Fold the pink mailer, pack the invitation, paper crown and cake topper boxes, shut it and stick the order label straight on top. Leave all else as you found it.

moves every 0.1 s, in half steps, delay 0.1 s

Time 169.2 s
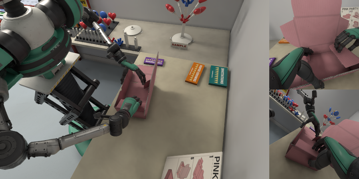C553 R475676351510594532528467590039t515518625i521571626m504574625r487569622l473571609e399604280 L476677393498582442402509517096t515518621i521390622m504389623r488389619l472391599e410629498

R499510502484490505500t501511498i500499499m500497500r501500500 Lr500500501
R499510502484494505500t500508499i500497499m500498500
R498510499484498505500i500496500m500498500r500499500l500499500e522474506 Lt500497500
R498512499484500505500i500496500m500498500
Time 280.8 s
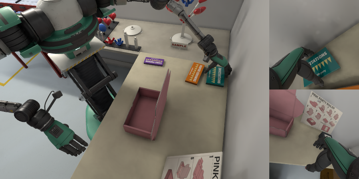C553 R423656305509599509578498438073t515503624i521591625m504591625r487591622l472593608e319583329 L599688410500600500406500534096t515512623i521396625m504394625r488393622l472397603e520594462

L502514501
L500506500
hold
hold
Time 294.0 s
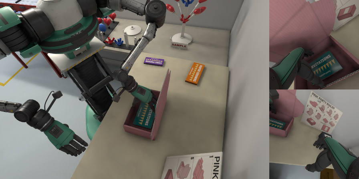C553 R423656305509599509578498438073t515503624i521591625m504591625r487591622l472593608e319583329 L493671352500600499406501533096t515512623i520399626m504394625r487393622l472397603e514593431

L529484595
L536496607i500497499e531482600
L537500610e522482604
L536502607e515484612
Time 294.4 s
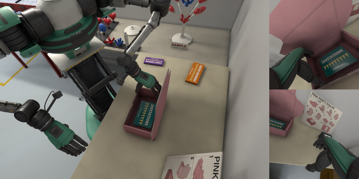C553 R423656305509599509579498438073t515503624i521591625m504591625r487591622l472593608e319583329 L499668371500600499406500533096t515512623i521395625m504393625r487393622l472396602e520590450

L537504606e505486618
L540510605
L546514602500502500500
L556520591
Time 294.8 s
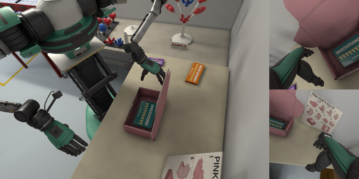C553 R423656305509599509578498438073t515503624i521591625m504591625r487591622l472593608e319583329 L507669393500600500406500533096t515512623i521394624m504393625r487393622l472396602e519587475

L569518578500504500500
L585516561500506500500
L597514548501508498500
L606510536501508498500
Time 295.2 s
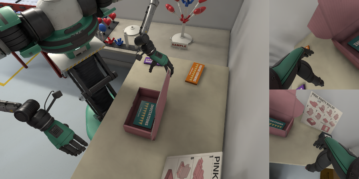C553 R423656305509599509578498438073t515503624i521591625m504591625r487591622l472593608e319583329 L522672408500600500407500537096t515512623i521394624m504393625r487393622l472396602e512586494

L610510530500508500500
L613508524500508500500
L613510520498508499500
L613508515498506499500
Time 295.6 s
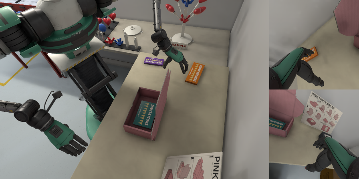C553 R423656305509599509578498438073t515503624i521591625m504591625r487591622l472593608e319583329 L544675414500600501409499542096t515512623i521394624m504393625r487393622l472396602e510585499

L614510514498506499500e514494478
L612508513499506497500
L606506511499506497500
L569506509
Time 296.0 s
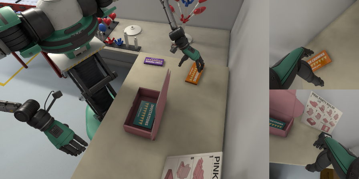C553 R423656305509599509578498438073t515503624i521591625m504591625r487591622l472593608e319583329 L566677417500600500412500547096t515512623i521394624m504393625r487393622l472396602e513584493

L529500502
hold
hold
hold
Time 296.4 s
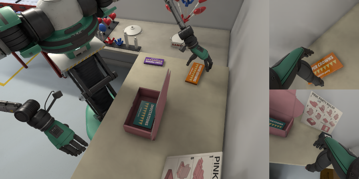C553 R423656305509599509578498438073t515503624i521591625m504591625r487591622l472593608e319583329 L573677418500600500412500547096t515512623i521394624m504393625r487393622l472396602e514584492

hold
hold
L500500500500502500500
hold
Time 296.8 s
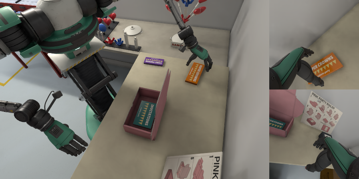C553 R423656305509599509578498438073t515503624i521591625m504591625r487591622l472593608e319583329 L573677418500600500412500547096t515512623i521394624m504393625r487393622l472396602e514584492

hold
hold
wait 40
L497524501t500492502i500502501m500503500r500502500l500502501
L495546502i500505501m500506500r500505500l500504502
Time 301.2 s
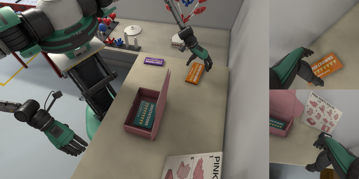C553 R423656305509599509578498438073t515503624i521591625m504591625r487591622l472593608e319583329 L573677417500600500412500548096t515512623i521394624m504393625r487393622l472396602e514585491

L495552502l500504502
L498538499i500506500m500506500r500504500l499502501
L500532500t500496501i500502501m500501501r500505500
L500528500t500489501i500505501m500502500
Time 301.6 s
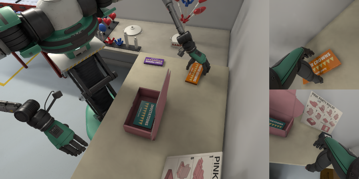C553 R423656305509599509578498438073t515503624i521591625m504591625r487591622l472593608e319583329 L572687417500600500412500548088t515504625i521401625m504401625r487399622l473404606e515587488

L500518500t500499500i500502500
Lt500494501i500505500m500504500
L500500500t500506499i500498499m500501500
hold
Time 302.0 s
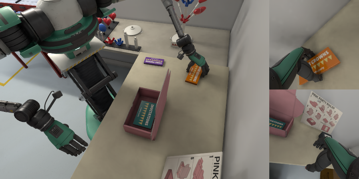C553 R423656305509599509578498438073t515503624i521591625m504591625r487591622l472593608e319583329 L572690417500600500412500548079t515498626i521405626m504403625r487402622l472404607e516588486

hold
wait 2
L502498501
hold
hold
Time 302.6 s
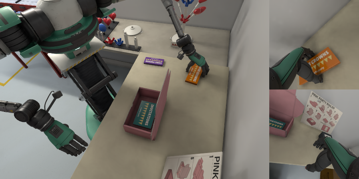C553 R423656305509599509578498438073t515503624i521591625m504591625r487591622l472593608e319583329 L572690418500600500412500548086t515503624i521403625m504402625r487402622l472404607e516588486

hold
Lt500495500i500505500m500505500r500504500l500505502
hold
Li500505500m500505500r500504500l500505502
Lt500496500i500505500m500505500r500504500l500505501
Lt500496500i500505500m500505500r500504500
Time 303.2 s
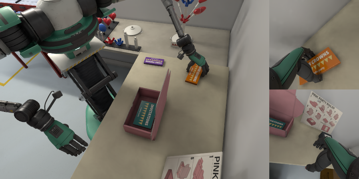C553 R423656305509599509578498438073t515503624i521591625m504591625r487591622l472593608e319583329 L572690418500600500412500548076t515498625i521408625m504408625r488407622l473410609e516588486

Lt500496500i500505500m500505500r500504500l500504500
Lt500496500i500505500m500505500r500504500l500503500
Lt500501500i500505500m500505500r500504500l500504500
Lt500498500i500501500m501500500r500507500l500501500
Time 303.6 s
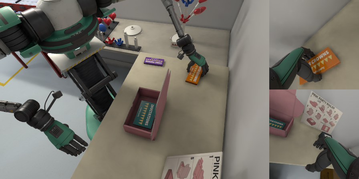C553 R423656305509599509578498438073t515503624i521591625m504591625r487591622l472593608e319583329 L572690418500600500412500548068t515496624i521413625m504413625r488412622l473416610e516588486

Lt500492500i500502500
Lt500486500i500503500m500500499
Lt500486500i500505500m499502500r500501500l500499500
Lt500487500i500506500m499504500l500500499
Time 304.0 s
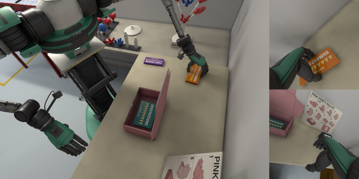C553 R423656305509599509578498438073t515503624i521591625m504591625r487591622l472593608e319583329 L572690418500600500412500548066t516494624i521414625m504413625r487415622l473417610e516588486

Li500507500m500504500l500501500
Lt499488500
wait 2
L495474502
L486452504
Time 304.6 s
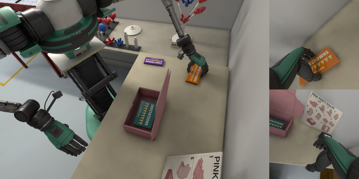C553 R423656305509599509578498438073t515503624i521591625m504591625r487591622l472593608e319583329 L572690418500600500412500548065t515494625i521414625m504414625r487414622l473417610e516588487

L467444502500498500500
L445452499500496500500
L418464495500494500500
L398472493502492501500
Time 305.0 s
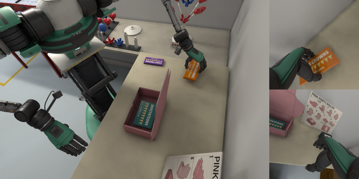C553 R423656305509599509578498438073t515503624i521591625m504591625r487591622l472593608e319583329 L564679418501600500411501546065t515494625i521414625m504414625r487414622l473417610e511585496

L386478491501492503500
L383480492501492503500
L383482492502492501500
L384484490502492501500
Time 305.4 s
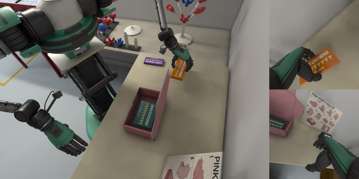C553 R423656305509599509578498438073t515503624i521591625m504591625r487591622l472593608e319583329 L541675416500600500409500541065t515494625i521414625m504414625r487414622l473417610e508585501

L387484485500492500500
L391484478501492503500e520502468
L404480458501492503500e535502437
L423476436e545502408
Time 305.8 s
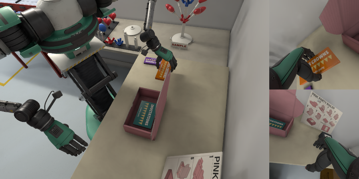C553 R423656305509599509578498438073t515503624i521591625m504591625r487591622l472593608e319583329 L519671412500600500406500535065t515494625i521414625m504414625r487414622l473418610e512585495

L438480415502496501500
L450482401
L455486392
L459492390
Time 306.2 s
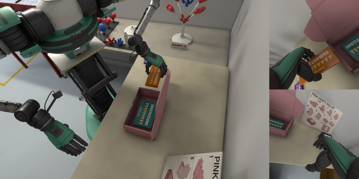C553 R423656305509599509578498438073t515503624i521591625m504591625r487591622l472593608e319583329 L507667395500600500406500533065t515494625i521414625m504414625r487414622l473418610e520587471

L462496389e503510369
L463496390e492508376
L463496390e482510382
L462498389e473514389
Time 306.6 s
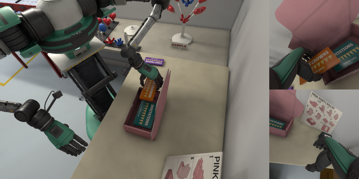C553 R423656305509599509578498438073t515503624i521591625m504591625r487591622l472593608e319583329 L500666372500600500405500533065t515494625i521414625m504414625r487414622l473418610e519589445

L462500389e466514394
L465498395e461512407
L476498432
hold
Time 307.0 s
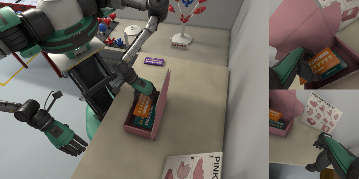C553 R423656305509599509578498438073t515503624i521591625m504591625r487591622l472593608e319582329 L492666350500600501405500533065t515494625i521414625m504414625r487414622l473418610e513592426

Lt498488500
hold
hold
hold
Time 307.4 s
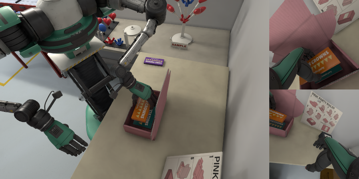C553 R423656305509599509578498438073t515503624i521591625m504591625r487591622l472593608e319582329 L492666349500600500406500533065t514494625i521414625m504414625r487414622l473418610e512592426

L505534498
L510566499t501487500
L511580501
L507568499e489528491
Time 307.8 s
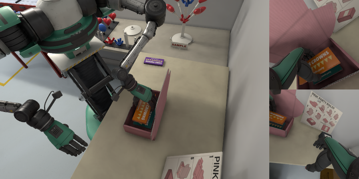C553 R423656305509599509578498438073t515503624i521591625m504591625r487591622l472593608e319583329 L493675349500600500406500533065t514494625i521414625m504414625r487414622l473418610e511597426

L503554499
L500538500
L499520502
hold
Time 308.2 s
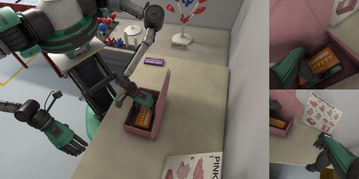C553 R423656305509599509578498438073t515503624i521591625m504591625r487591622l472593608e319583329 L494685349500600500406500533065t515494625i521414625m504414625r487414622l473418610e509601425

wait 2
Lt500494500i500503500m500502500r500501500
Lt499500500i500501500m500501500r500500501
Lt500501500i500499500m500499500r500499500l500499500
Lt500501500i500498500m500498500r500498500l500498500
Lt500502500i500498500m500497500r500497499l500498500
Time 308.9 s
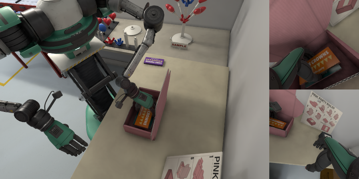C553 R423656305509599509578498438073t515503624i521591625m504591625r487591622l472593608e319583329 L494685349500600500406500533070t515496625i521412625m504412625r487412622l472416610e509601425

Lt500503500i500497500m500497500r500497500l500497500
Lt500508500i500491500m500490500r500491500l500492499
Lt500506500i500492500m500489500l500491498
Lm500490500
Lm500497500l500494498
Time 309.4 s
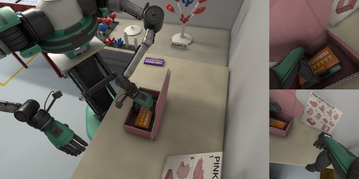C553 R423656305509599509578498438073t515503624i521591625m504591625r487591622l472593608e319583329 L494685349500600500406500533086t514503625i521404625m504401625r487403622l472406608e509601425

L500488500m500502500
L497470501
L498444503
L497420510e518458513
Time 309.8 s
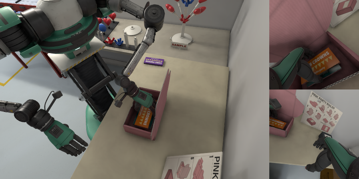C553 R423656305509599509578498438073t515503624i521591625m504591625r487591622l472593608e319583329 L493680349500600500406500533085t514503625i521403625m504403625r487403622l473404607e511599426

L500418528500506500500
L508438555500516500500
L517466581502526501500
L523486598502530501500e539470614
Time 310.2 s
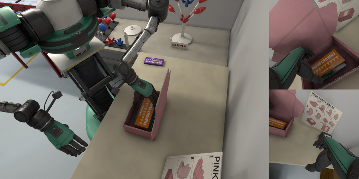C553 R423656305509599509578498438073t515503624i521591625m504591625r487591622l472593608e319583329 L495667359500600500409500542085t514503625i521403625m504403625r487403622l473404607e517590437

L527494607500532500500e530472627
L526498609500534500500e518474639
L524500605500534500500
L521500601500532500500
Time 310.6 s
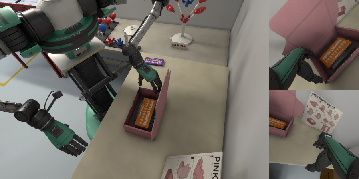C553 R423656305509599509579498438073t515503624i521591625m504591625r487591622l472593608e319583329 L500666380500600500421501562085t514503625i521403625m504403625r487403622l473404607e521585464

L520502599500534500500
L518502595500536500500
L520506591500538500500
L521508585500538500500
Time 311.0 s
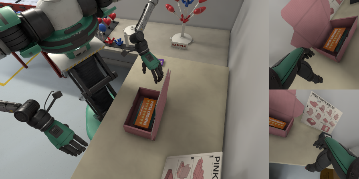C553 R423656305509599509578498438073t515503624i521591625m504591625r487591622l472593608e319583329 L503667400500600500439500580085t514503625i521403625m504403625r487403622l473404607e512584495

L520508582500538500500
L513510583500538500500
L510510584500538500500
L509512581500540500500
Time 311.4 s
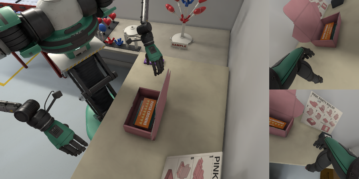C553 R423656305509599509578498438073t515503624i521591625m504591625r487591622l472593608e319583329 L506669417500600500463500593085t514503625i521403625m504403625r487403622l473404607e495583516

L511512575501540498500
L512514569501538498500
L512516564501536498500e492446502
L512516560501536498500
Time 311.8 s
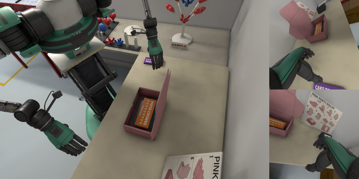C553 R423656305509599509578498438073t515503624i521591625m504591625r487591622l472593608e319583329 L508672431500600500488500599085t514503625i521403625m504403625r487403622l473404607e487575521

L510516556501536498500
L509516558500536500500
L505516560499538502500
L505516560500540500500
